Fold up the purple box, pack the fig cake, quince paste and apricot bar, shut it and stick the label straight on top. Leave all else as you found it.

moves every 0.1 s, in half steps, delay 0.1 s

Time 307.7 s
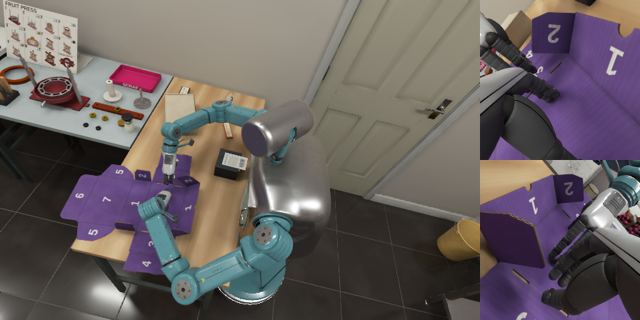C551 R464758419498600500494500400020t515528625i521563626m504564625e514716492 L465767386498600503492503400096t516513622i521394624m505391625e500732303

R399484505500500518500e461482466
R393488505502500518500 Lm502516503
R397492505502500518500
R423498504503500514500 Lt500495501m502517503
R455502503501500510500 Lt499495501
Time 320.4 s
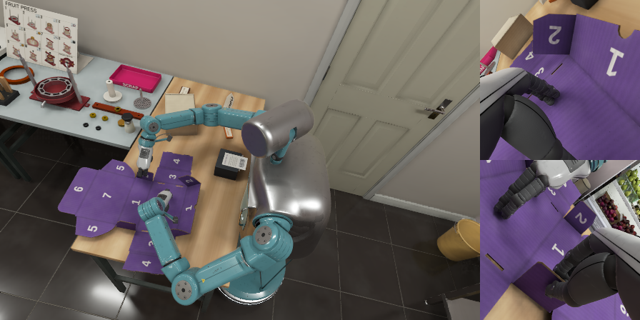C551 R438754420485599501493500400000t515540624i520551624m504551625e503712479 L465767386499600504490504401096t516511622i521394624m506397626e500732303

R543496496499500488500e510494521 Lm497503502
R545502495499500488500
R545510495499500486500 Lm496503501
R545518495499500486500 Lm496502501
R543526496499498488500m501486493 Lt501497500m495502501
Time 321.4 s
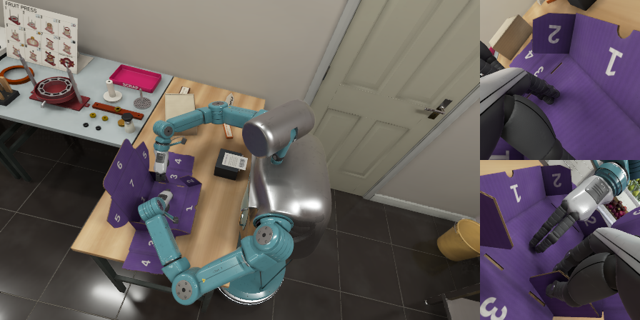C551 R457758418498600500493500400000t514540624i520552624m504550625e510715487 L466767386499600503489503401096t514510622i521394624m505395625e500732303

R502532502
R498526504
R498522504 Lt503498500m495500501
hold
Lt504499500
hold
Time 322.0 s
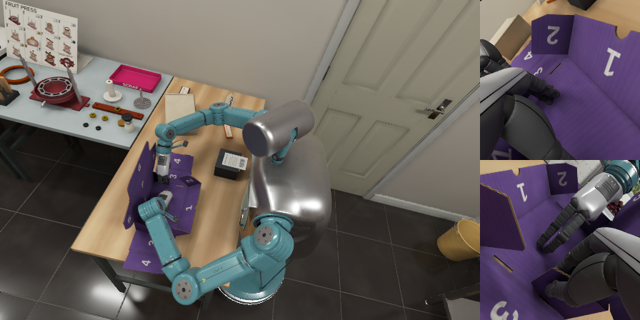C551 R459761418498600499493499400000t515540624i520552624m504550625e511716488 L466767386499600503489503401096t514509622i521394624m504394625e500732303

hold
Lt505499501m496500501
L496530496t502485504i500505501m499505500
L496518496t501480503i500511501m500511500
L496496496t501481502i500512501m500512500
R498520504 L498466500t501484501i500512500m500514501
Rt505538478i499478488m501487493 L498436498502494496500t500490500i500512500m500512500
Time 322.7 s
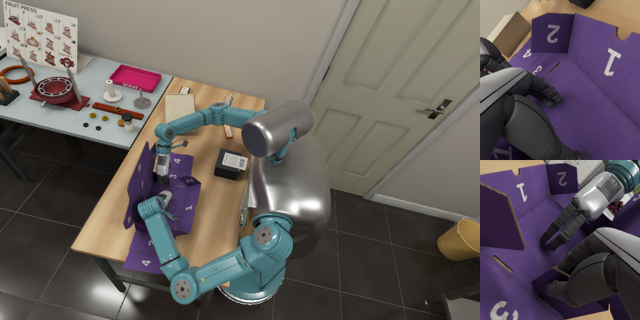C551 R458761418499600499493499400000t516540624i520552624m504550625e511717488 L466766385500600500490500400075t515494624i521406625m504404625e499732303

L499420490507490493500t500492500i500512500m500512500
L501420476511484487500t500493500i500512500m500512500
L504420466518480482500t500493500i500505500m500512500
L506428462522476478500t500499500i500505500m500505500
L506444460523474476500t500498500m500505500
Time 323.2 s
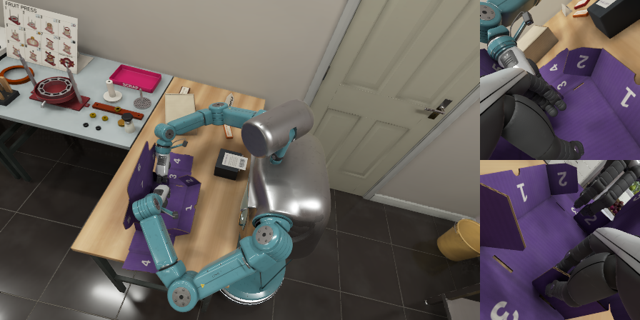C551 R458761418499600499493499400000t515541624i520553624m502550625e511716488 L467745380509599511504511401047t515483624i521422625m504421625e498727298

L506466460522474478500t500494499i500506499
L508484463522476478500t501479496i500515497m500507498
L510494463522476478500t500499500i500502500m500501500
L510498463520476478500t500506501i500495501
L510498463520476478500
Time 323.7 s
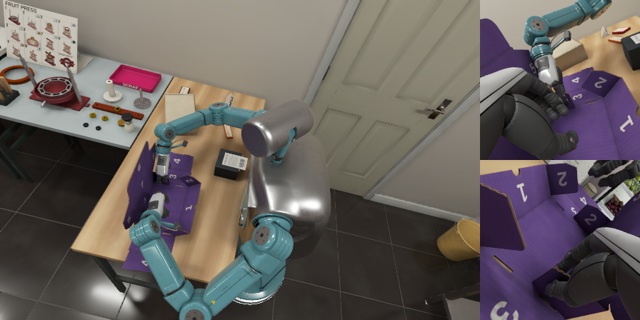C551 R458761418499600499493499400000t515541624i520553624m502550625e511716488 L470737371522591535530528409030t515474623i521431624m504426625e507729285

L510496463522476478500e555506454
L510496463522474478500
L510498463522474478500
L510498463522476478500
Rt504537479m503486492 L512500465522476478500
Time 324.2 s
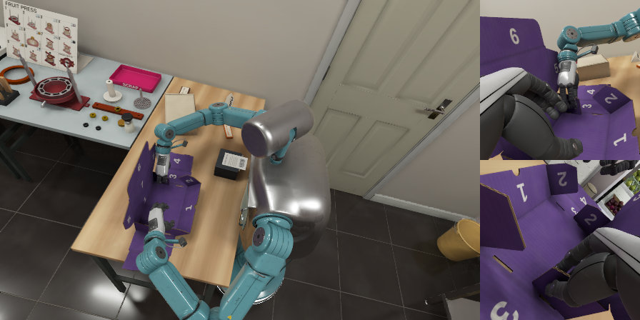C551 R458761418499600499493499400000t515541624i520553624m502550625e511716488 L473735362528577558556536425042t515482624i521425625m504425625e522731274

L513504473522476478500
L516512482522476478500
L519520492522476478500
Rm500487493 L522526498520474478500
L524528503520474478500
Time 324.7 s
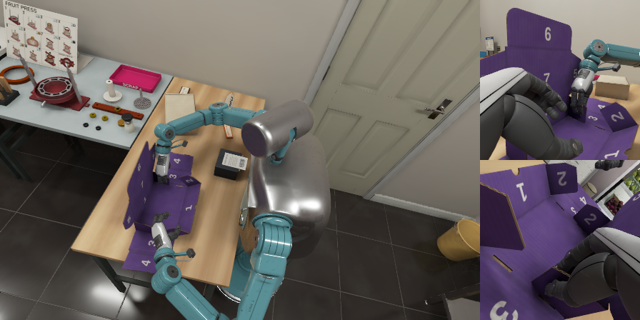C551 R458761418499600499493499400000t516541624i520553624m505551625e511716488 L478737357526557578577536448042t515482624i521425625m504425625e540733268

L524528505522476478500
Rm503486492 L522528504522476478500
L522528504522476478500
L524528505522476480500
L524528505520476480500
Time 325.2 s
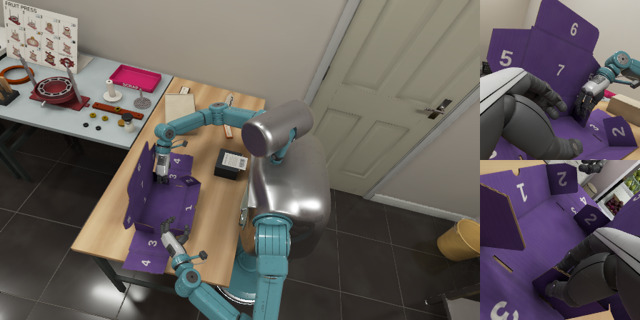C551 R458761418499600499493499400000t515541624i520553624m503550625e511716488 L484743358516536592593527474042t515482624i521425625m504425625e557738269

L520524504518478482500
L514518503514484485500
L508512503509490491500
hold
hold
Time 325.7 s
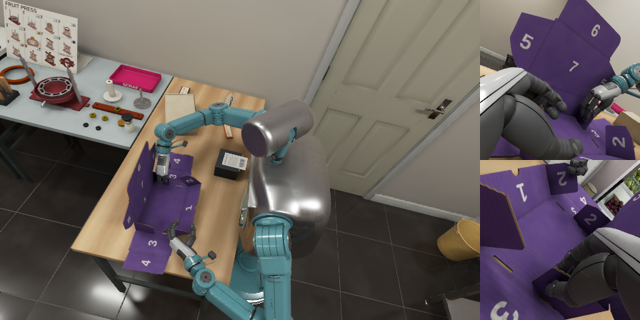C551 R458761418499600499493499400000t515541624i520553624m503550625e511716488 L488747359505522597598517491042t515482624i521425625m504425625e571740275

hold
hold
hold
L498502502
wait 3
L494506503
L487510505
L477514506
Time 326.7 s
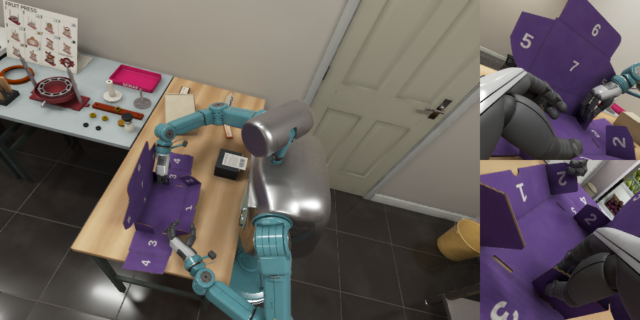C551 R458761418499600499493499400000t515541624i520553624m503550625e511716488 L488748360505522597598517491042t515482624i521425625m504425625e571741275

L469516507
L463508506
L461500504
L457496504
L455494503
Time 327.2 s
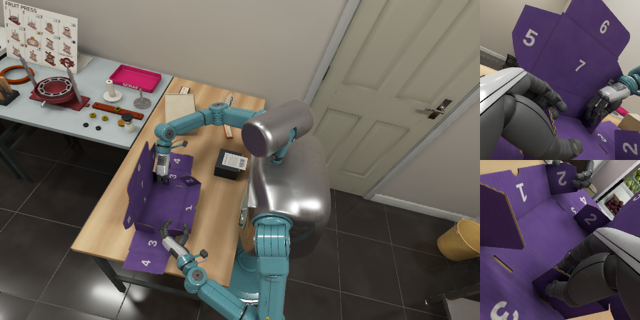C551 R458761418499600499493499400000t515541624i520553624m503550625e511716488 L480750361505522597598517491042t515482624i521425625m504425625e564744277

L453498503
L455502503t499499500
L455506505500500502500
L455510505
L459516506t497498500
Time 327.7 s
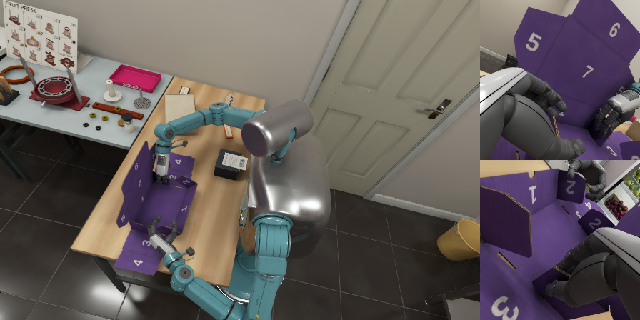C551 R458761418499600499493499400000t515541624i520553625m503550625e511716488 L469749362505522597598518491043t517483624i521425625m504425625e553746279

Rt503537479i499476487m502485491 L465520504t496498500
L473522505500500500500t495498500
L481522508500500496500t495498500
Rm501487493 L488520515t495498500
L494520519500500496500t494498499
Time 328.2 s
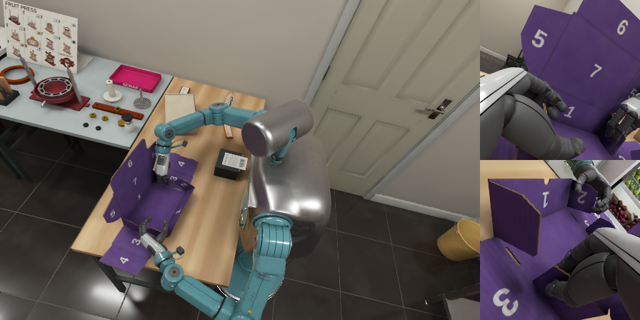C551 R458761418498600499492499400000t516541624i520553625m505550624e511716488 L461752363505522597598517491043t518482625i521425625m504425625e547749283

L496518518t493498499
L497514514t493498499
L499508510
Lt496498500
hold
